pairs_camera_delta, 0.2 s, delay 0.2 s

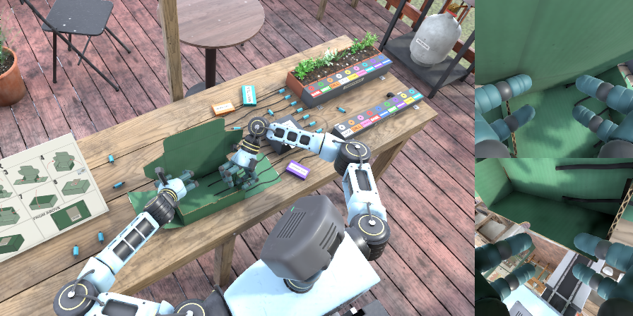R -14 98 1240, -38 90 19, 75 18 64, 38, tips 19 -28 112, 19 26 111, -19 28 112, -19 -28 112. L -191 66 1245, 13 -37 92, 93 -28 -25, 40, tips 19 28 112, 19 -28 112, -19 -28 112, -19 28 112. Base. Camera 1171, 7 -57 -82

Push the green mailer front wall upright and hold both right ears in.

R: position x=-3 y=-1 z=+6 rotation rx=-0.6 ry=+0.5 rz=+0.4 grip=+3 thumb thumb_x=+0 thumb_y=+0 thumb_z=+0 index index_x=+0 index_y=+4 index_z=+2 middle middle_x=+0 middle_y=+1 middle_z=+0 ring ring_x=+0 ring_y=-1 ring_z=+0 | L: position x=-3 y=+2 z=+7 rotation rx=+0.6 ry=+0.8 rz=-0.8 grip=-1 thumb thumb_x=+0 thumb_y=+0 thumb_z=+0 index index_x=+0 index_y=+0 index_z=-1 middle middle_x=+0 middle_y=-9 middle_z=+3 ring ring_x=+0 ring_y=+0 ring_z=+1 | base forward=+0 left=+0 turn_left=+0.0
